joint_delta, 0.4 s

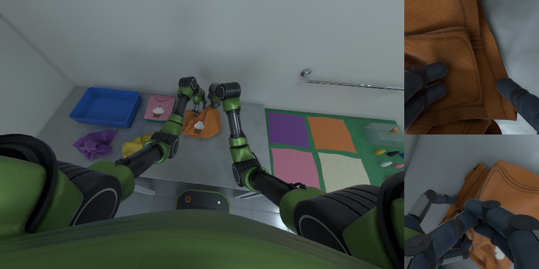R joints -18 21 101 12 -71 163, 641 -10 147, 20 8 -98, -79 -57 -21, 0, tips 0 -3 146, 12 2 147, -12 8 147. L joints -9 33 66 22 -75 164, 656 64 41, -27 -13 -95, 85 -50 -17, 50, tips 0 34 146, 12 -32 147, -12 -33 146. Torso joints 598. Base. Head 5 62. Camera 99 6 784, 46 4 -88, 9 -100 0

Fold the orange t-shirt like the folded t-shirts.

Rt500515492i500489494m500488495 L501496507500497501488t500493500i500505500m500505500 B500500500
